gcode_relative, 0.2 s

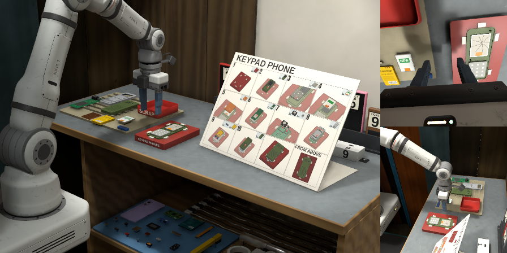R 557 51 74, -1 0 -100, -1 -100 0, 51. Camera -701 -1145 665, 72 59 -35, 64 -77 1

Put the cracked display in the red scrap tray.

G91 G1 X7.5 Y-39.8 Z0.0
